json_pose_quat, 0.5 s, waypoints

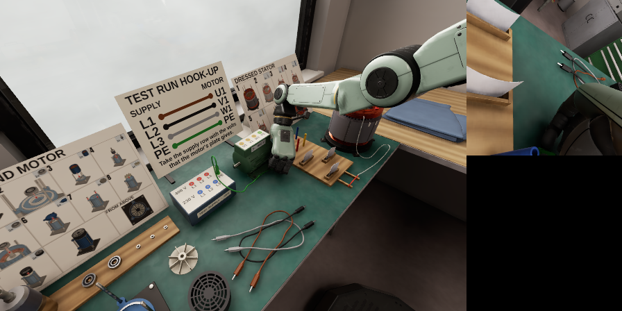R 618 -41 803, 23 15 -96, -78 62 -9, 2, tips 22 40 129, 24 70 131, 8 52 90, -13 48 80. Camera 272 431 1362, 60 -47 -65, -66 -75 -7
{"arm": {"position": [0.618, -0.041, 0.803], "rotation": [0.136, -0.435, 0.890, 0.018], "gripper": 0.002, "thumb": [0.022, 0.040, 0.129], "index": [0.024, 0.070, 0.131], "middle": [0.008, 0.052, 0.090], "ring": [-0.013, 0.048, 0.080]}}

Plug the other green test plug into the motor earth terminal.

{"arm": {"position": [0.602, -0.038, 0.804], "rotation": [0.094, -0.412, 0.906, 0.003], "gripper": 0.000, "thumb": [0.022, 0.044, 0.127], "index": [0.025, 0.064, 0.128], "middle": [0.008, 0.051, 0.086], "ring": [-0.013, 0.048, 0.076]}}
